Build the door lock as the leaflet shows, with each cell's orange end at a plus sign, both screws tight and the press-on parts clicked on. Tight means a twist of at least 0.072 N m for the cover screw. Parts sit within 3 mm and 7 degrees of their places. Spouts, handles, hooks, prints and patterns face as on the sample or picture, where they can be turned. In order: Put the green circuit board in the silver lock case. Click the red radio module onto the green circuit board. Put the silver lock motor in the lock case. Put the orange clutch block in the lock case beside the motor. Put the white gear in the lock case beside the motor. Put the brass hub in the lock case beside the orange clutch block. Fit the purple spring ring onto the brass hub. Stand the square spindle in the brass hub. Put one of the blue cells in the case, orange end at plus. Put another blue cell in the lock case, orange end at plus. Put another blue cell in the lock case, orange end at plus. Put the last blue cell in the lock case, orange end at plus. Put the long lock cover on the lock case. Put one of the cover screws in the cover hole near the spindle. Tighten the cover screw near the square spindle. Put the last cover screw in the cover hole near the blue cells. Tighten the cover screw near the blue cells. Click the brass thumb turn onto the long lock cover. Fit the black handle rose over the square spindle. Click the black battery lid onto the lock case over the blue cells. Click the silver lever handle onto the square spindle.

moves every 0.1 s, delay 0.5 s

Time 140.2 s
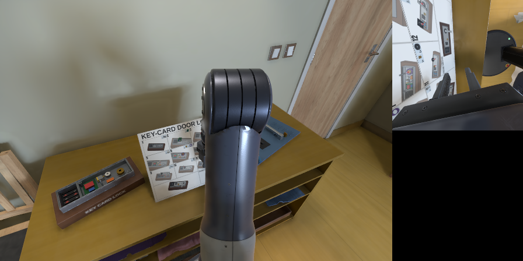C540 R516656372499600500559500419038e515539311

R549500522500510499500
R549500522500510499500
R549500522500509499500
R547501524501509499500
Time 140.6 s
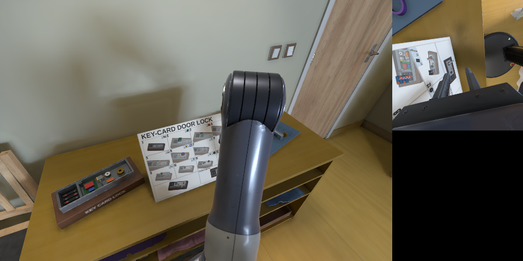C540 R541656383499600500542500409038e526545320

R541503531501509500500
R533507537500509500500
R514511543500508499500
R496514546501508499500
